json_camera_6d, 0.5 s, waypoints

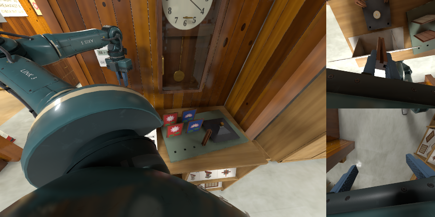R 451 504 -149, 0 75 66, -52 -57 64, 110. L -205 -133 565, -1 76 65, 94 23 -25, 20. Base. Head 59 41. Camera 1416, 0 -75 -66
{"right": {"position": [0.451, 0.504, -0.149], "rotation": [-0.856, 0.341, -0.388, -0.516, -0.566, 0.643], "gripper": 0.110}, "left": {"position": [-0.205, -0.133, 0.565], "rotation": [0.337, -0.609, 0.718, 0.941, 0.230, -0.247], "gripper": 0.020}, "base": [0.000, 0.000, 0.000], "head": [1.028, 0.722]}

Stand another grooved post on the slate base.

{"right": {"position": [0.451, 0.504, -0.149], "rotation": [-0.856, 0.341, -0.388, -0.517, -0.566, 0.643], "gripper": 0.110}, "left": {"position": [-0.272, -0.078, 0.640], "rotation": [-0.055, -0.643, 0.763, 0.998, -0.026, 0.051], "gripper": 0.001}, "base": [0.000, 0.000, 0.000], "head": [1.026, 0.721]}
